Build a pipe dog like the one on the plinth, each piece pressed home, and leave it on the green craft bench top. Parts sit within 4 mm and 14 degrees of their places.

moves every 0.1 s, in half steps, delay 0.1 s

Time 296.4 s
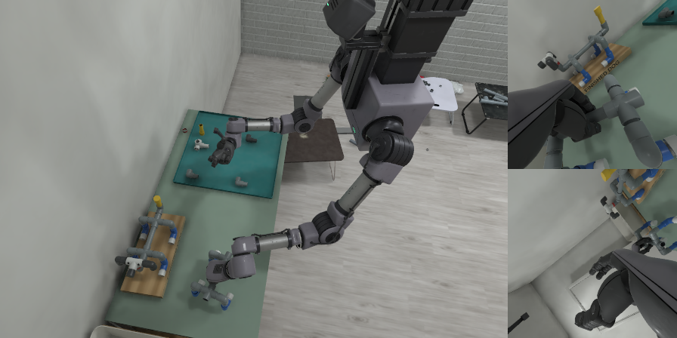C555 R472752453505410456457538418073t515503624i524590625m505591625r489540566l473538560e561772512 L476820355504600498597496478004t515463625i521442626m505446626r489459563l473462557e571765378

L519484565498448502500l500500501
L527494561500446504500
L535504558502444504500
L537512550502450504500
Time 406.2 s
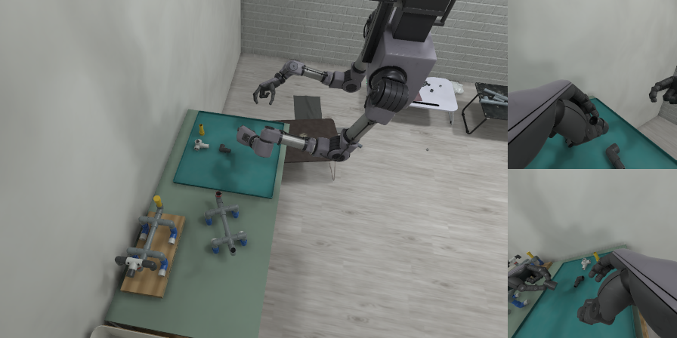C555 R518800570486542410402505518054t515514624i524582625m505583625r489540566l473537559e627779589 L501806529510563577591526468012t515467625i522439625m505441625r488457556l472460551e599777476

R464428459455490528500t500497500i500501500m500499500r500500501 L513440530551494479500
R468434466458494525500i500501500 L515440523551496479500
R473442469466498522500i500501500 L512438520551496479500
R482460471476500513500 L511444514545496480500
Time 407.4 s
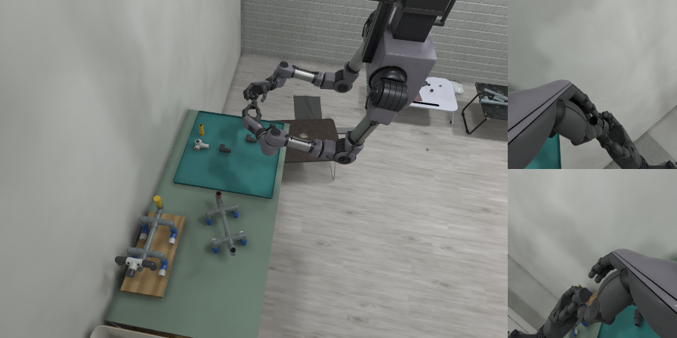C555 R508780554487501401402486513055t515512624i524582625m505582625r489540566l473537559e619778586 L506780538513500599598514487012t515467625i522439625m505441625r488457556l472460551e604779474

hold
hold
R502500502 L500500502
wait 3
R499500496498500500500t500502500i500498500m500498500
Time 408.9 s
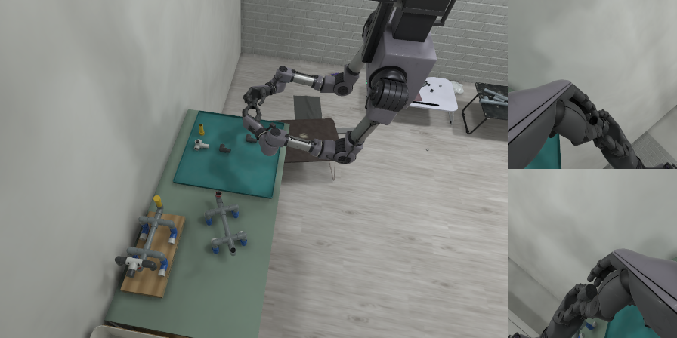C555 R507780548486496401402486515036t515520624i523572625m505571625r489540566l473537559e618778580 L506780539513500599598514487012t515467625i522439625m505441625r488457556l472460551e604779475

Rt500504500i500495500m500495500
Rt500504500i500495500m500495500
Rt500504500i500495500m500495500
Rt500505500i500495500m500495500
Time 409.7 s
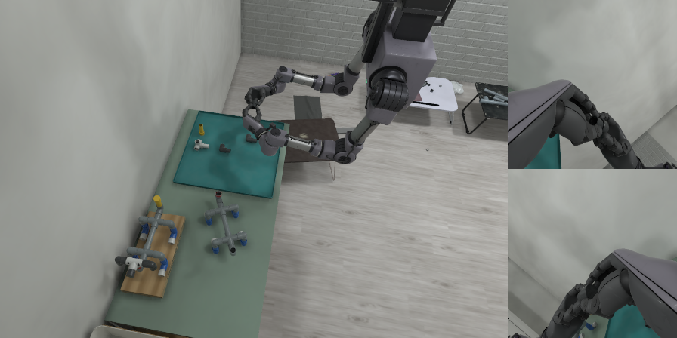C555 R507780548486496401402486515022t515526625i522564625m505563625r489540565l473537559e618778580 L506780539513500599598514487012t515467625i522439625m505441625r488457556l472460551e604779475

Rt502521494i499491497m500491496l500500497
Ri499489497m500490496r500500497
Rr500500497l500500498
Rl500500498
Rt502520494r500500497l500500498
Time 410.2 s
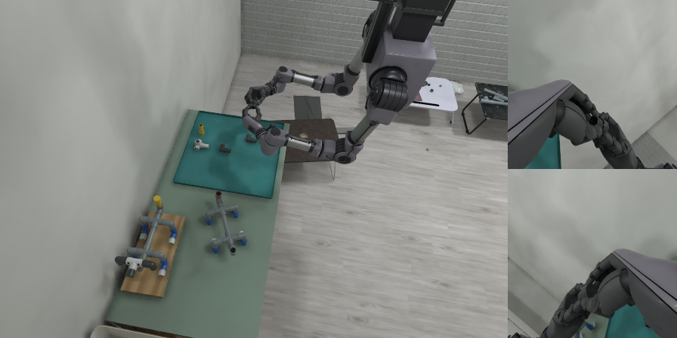C555 R507780548486496401402486515020t515527624i522563625m505562625r489540561l473537556e618778580 L506780539513500599598514487012t515467625i522439625m505441625r488457556l472460551e604779475

Lt501483495i499510497m500506498
Rr500501497l500501498 Lt500494498i500504499m500502499
L500500502t500501500i500499500m500500499
L500500500m500499500
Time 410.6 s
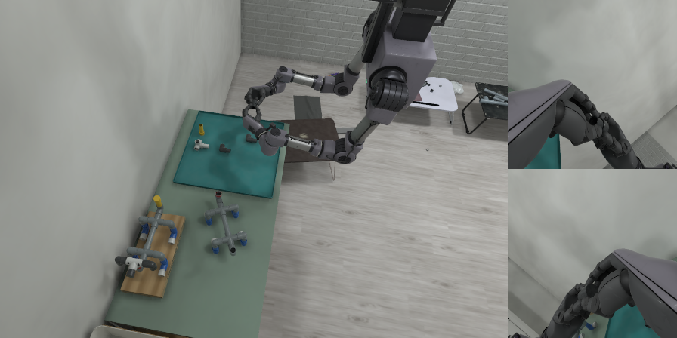C555 R507780548486496401402486515020t515527624i522563625m505562625r488540558l473538554e618778580 L506780539513500599598514487013t515468625i522439626m505441625r488457556l472460551e604779475

Rr500501499l500501498 Li500499500m500499500
L499500496t500501500i500499500m500499500
R500502500 L498500492t500503500i500497500m500497500
R498506500504500499500r500501499l500501499 L498500480t500506500i501494500m500493500r500501503l500501502
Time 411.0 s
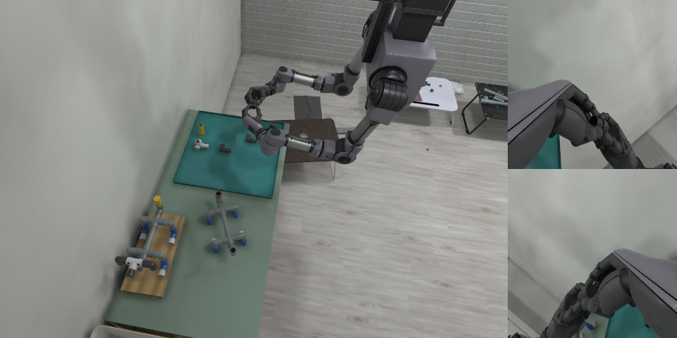C555 R507781548486496401402486515020t515527624i522563625m505562625r488542557l472539551e618778580 L506780538513500599598514487017t515470625i522437626m505439625r488457556l472460551e604779474

R497514503510502498500 L496500470t500508499i501491499m500490500r500501505l500501504
R491532508522502497500 L494500464t500509499i501490499m500489500r500501505l500501504
R489552515534502497500 L495500466t500510500i501489500m500489500r500501505l500501505
R485566526548502496500 L497500478t500511500i501489500m500489500r500501505l500501504
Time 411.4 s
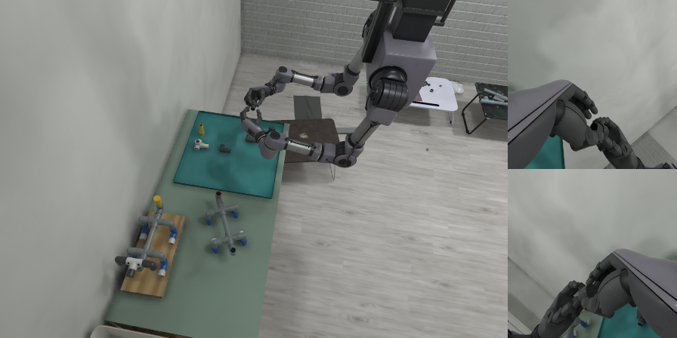C555 R506785548485504401402486514020t515527624i522563625m505562625r488543556l472540551e617778580 L506780533513500599598514487033t515477624i523429625m505429625r488458560l473461554e603779469

R485576536558502494500 L500500492t500511500i501489500m500489500r500501504l500501504
R486578548561502491500 Lt500512500i501489500m500488500r500501503
R487574556563504490500 Lt500510500i501491500m500490500
R492566565563504490500
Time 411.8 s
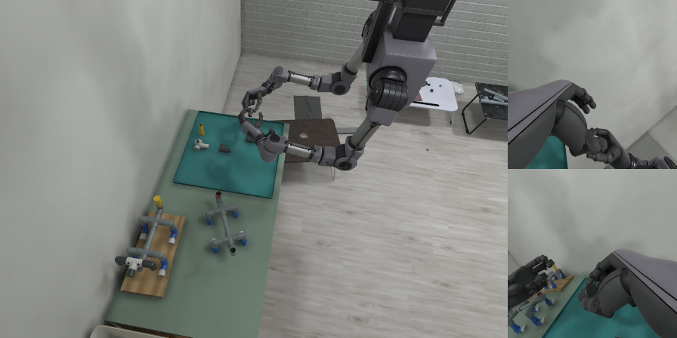C555 R503804558485548414401486509020t515527624i522563625m505562625r488543556l472540550e613776580 L505780530513500599598514487064t515492624i524413625m505414625r489460565l473462559e603779466

R493558571563502490500
R496550579563502488500
R498542586565502488500
R499530592565502488500
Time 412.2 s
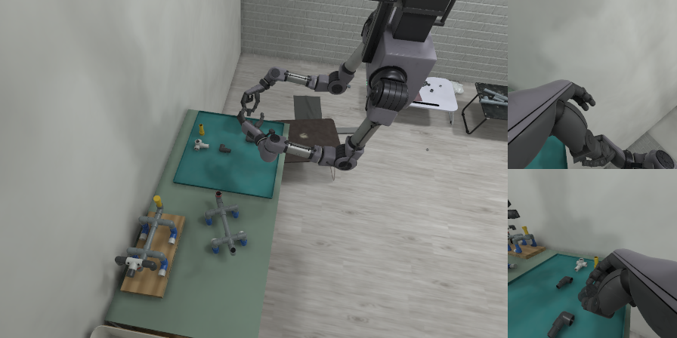C555 R502818575489583445401490505020t515527624i522563625m505562625r488543556l472540550e609775580 L505780530513500599598514487072t514497624i524410625m505409625r489460566l473462559e603779466

R501518592565502486500
R502508585559502487500
R503500573549500489500
R504496554537500492500
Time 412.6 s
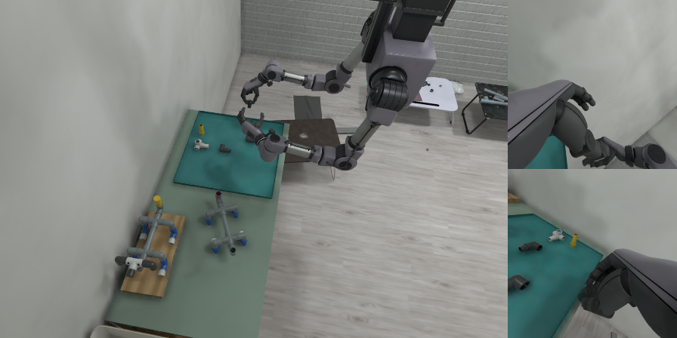C555 R502822596497599485400497503020t515527624i522563625m505562625r488543556l472540550e605774579 L505780530513500599598514487072t514497624i524410625m505409625r489460566l473462559e603779466

R501494535523502495500
R501498514
R501500504504500499500
hold
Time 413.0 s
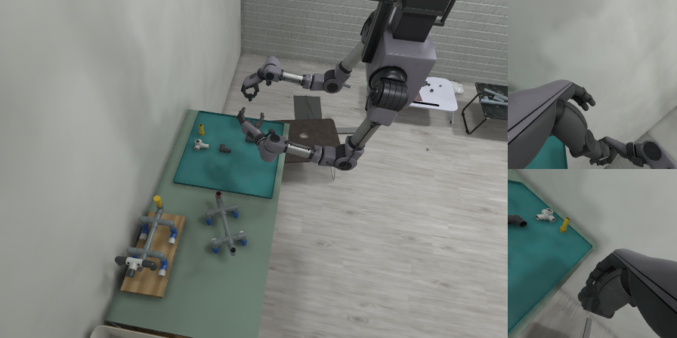C555 R503821603500600499400500503020t515527624i522563625m505562625r488543556l472540550e604773579 L505780530513500599598514487072t514497624i524410625m505409625r489460566l473462559e603779466

R500500498
hold
hold
B503500504
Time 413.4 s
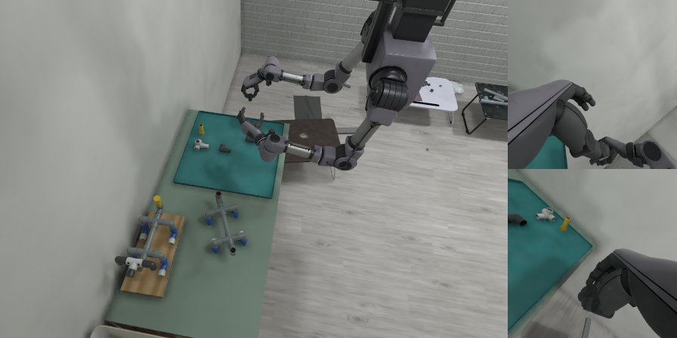C555 R503821603500600500400500503020t515527624i522563625m505562625r488543556l472540550e604773579 L505780530513500599598514487072t514497624i524410625m505409625r489460566l473462559e603779466

B513502515
B527504531
B541507547
B551509559
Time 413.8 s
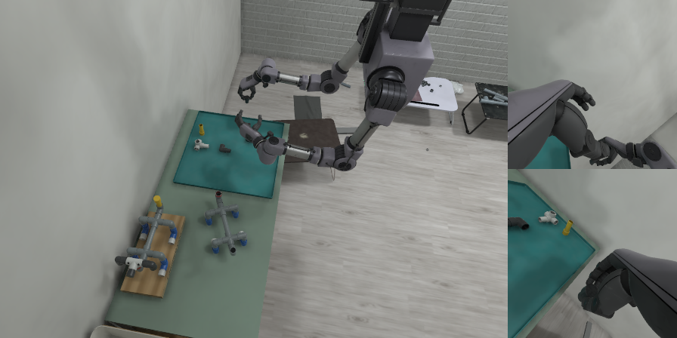C555 R491821594500600500400500497020t515527624i522563625m505562625r488543556l472540550e589773576 L498781522507500600599513493072t514497624i524410625m505409625r489460566l473462559e598779463

B556511566
B558512569
B556511566
B552509560
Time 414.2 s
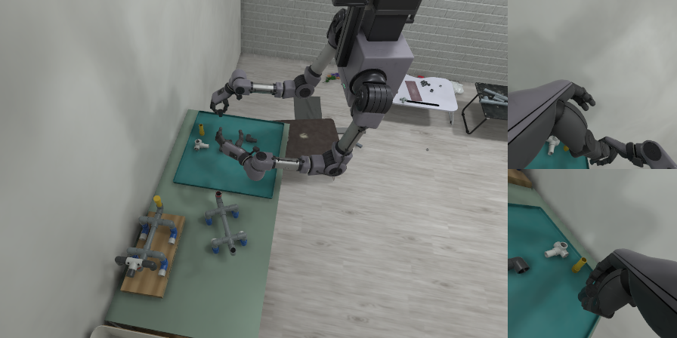C555 R459821567500600500402500480020t515527624i522563625m505562625r488543556l472540550e563773567 L478780496490500599599514510072t514497624i524410625m505409625r489460566l473462559e588779457

B542507550
B529505534
B514503517
hold
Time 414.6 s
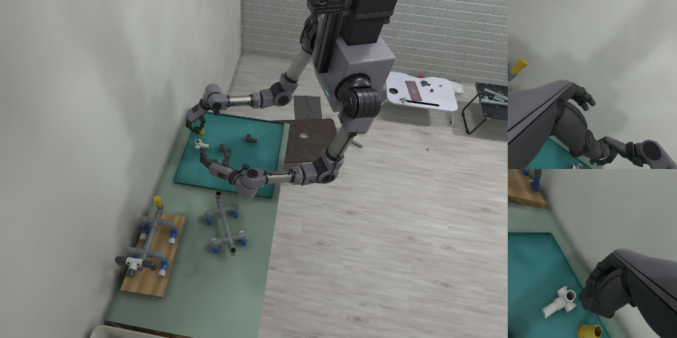C555 R435821538500600500406500465020t515527624i522563625m505562625r488543556l472540550e538773554 L464780471475500597596514525072t514497624i524410625m505409625r489460566l473462559e580779449

Rt503520494m500491497
hold
hold
hold
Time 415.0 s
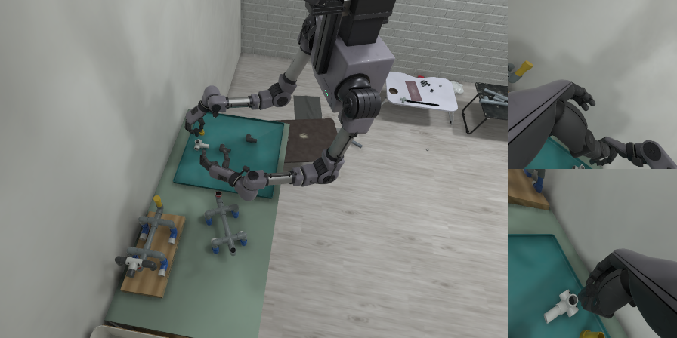C555 R435821537500600500407500464020t515527624i522563625m505562625r488543556l472540550e537773553 L465781470474500597596514526072t514497624i524410625m505409625r489460566l473462559e580779449

hold
R500502500
R498506500
R498514500
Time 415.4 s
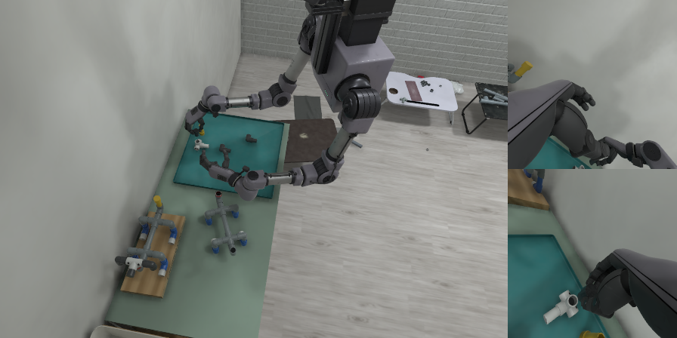C555 R434821536500600500407500464020t516527624i522563625m505562625r488543556l472540550e537773553 L465780470474500597596514526072t514497624i524410625m505409625r489460566l473462559e580779449

R498524502
R498530502
R498528502
R498520500
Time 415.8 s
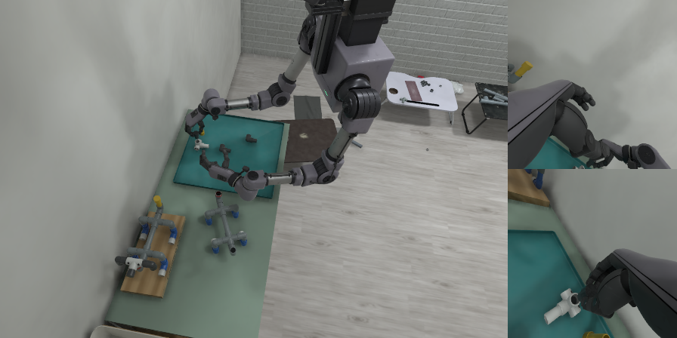C555 R434827536500600500407500464020t516527624i522563625m505562625r488543556l472540550e536773553 L465780470474500597596514526072t514497624i524410625m505409625r489460566l473462559e579779449

R498510500
hold
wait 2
R502504498
R502508498
